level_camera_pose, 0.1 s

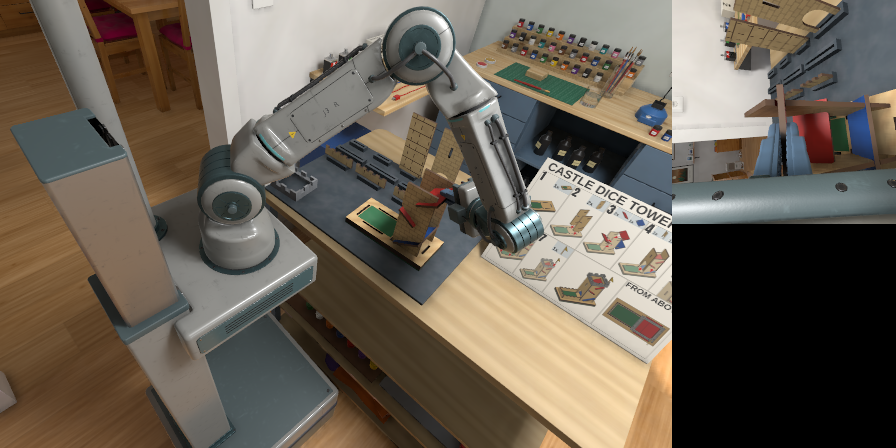R 305 540 653, -23 43 87, 37 87 -33, 5. Base. Camera 754, 6 71 70, 100 -9 0
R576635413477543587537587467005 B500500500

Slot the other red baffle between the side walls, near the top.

R575636414476543587537587467000
